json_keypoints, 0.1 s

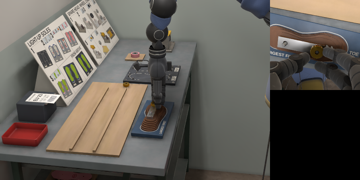R 570 -175 75, -1 0 -100, -23 -97 0, 16, tips 0 -22 177, 15 24 179, -15 10 174. Camera 870 1295 789, -13 -90 -41, -99 16 -3
{"arm": {"points": [571.3, -175.7, 195.2, 574.3, -157.7, 75.2, 566.0, -192.9, 75.2], "thumb": [0.0, -21.7, 177.0], "index": [15.2, 23.9, 179.5], "middle": [-15.2, 10.0, 174.1]}}

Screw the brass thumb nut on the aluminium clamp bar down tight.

{"arm": {"points": [580.3, -176.6, 194.9, 587.0, -168.9, 74.9, 574.2, -184.2, 74.8], "thumb": [0.0, -4.8, 170.1], "index": [15.2, 7.7, 174.4], "middle": [-15.2, 8.7, 173.6]}}
